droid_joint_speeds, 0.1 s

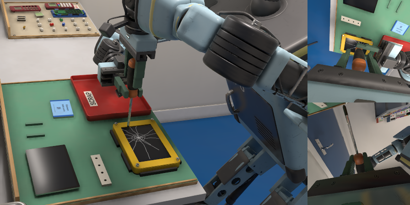R joints 75 47 -56 118 -46 33 -66, 431 -20 191, -2 100 -1, -100 -2 1, 25. L joints 144 10 -95 95 115 -88 86, 433 -20 233, 0 0 -100, 5 -100 0, 50. Torso joints 386. Base. Camera 758 813 708, -36 -78 -52, -93 35 13

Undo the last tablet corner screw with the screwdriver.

[0.00, 0.00, 0.00, 0.00, 0.00, 0.00, 0.00, 1.00, 0.00, 0.00, 0.00, 0.00, 0.00, 0.00, 0.00, 0.55, 0.000, 0.000, 0.000, 0.00]
